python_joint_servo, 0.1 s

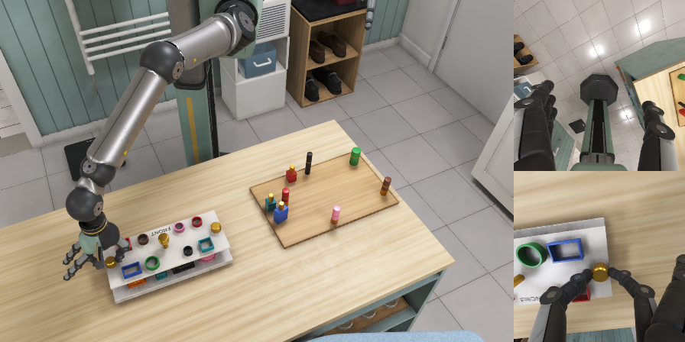R joints 41 120 -139 54 6 59 -132, -169 -845 88, 0 1 -100, -91 -42 -1, 21, tips 0 -19 146, 23 104 128, 0 20 149, -23 102 129. L joints 143 10 -118 97 -67 49 -96, 485 29 315, 0 0 -100, 0 -100 0, 126, tips 0 76 145, 23 -74 147, 0 -74 147, -23 -74 147. Torso joints 725. Base. Camera 255 -1425 1122, -6 66 -75, 100 10 0
right.servo_j([0.718, 2.095, -2.422, 0.935, 0.113, 1.028, -2.297])
right.gripper.move(0.021)
right.move_thumb(0.000, -0.019, 0.146)
right.move_index(0.023, 0.104, 0.128)
right.move_middle(0.000, 0.020, 0.149)
right.move_ring(-0.023, 0.102, 0.129)
left.servo_j([2.493, 0.177, -2.067, 1.690, -1.166, 0.863, -1.681])
left.gripper.move(0.126)
left.move_thumb(0.000, 0.076, 0.145)
left.move_index(0.023, -0.074, 0.147)
left.move_middle(0.000, -0.074, 0.147)
left.move_ring(-0.023, -0.074, 0.147)
torso.move(0.725)
base.move(0.000, 0.000, 0.000)

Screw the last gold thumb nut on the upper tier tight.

right.servo_j([0.755, 2.113, -2.362, 0.932, -0.065, 1.031, -2.017])
right.gripper.move(0.006)
right.move_thumb(0.000, -0.009, 0.143)
right.move_index(0.023, 0.103, 0.128)
right.move_middle(0.000, 0.016, 0.148)
left.servo_j([2.494, 0.177, -2.066, 1.691, -1.166, 0.863, -1.680])
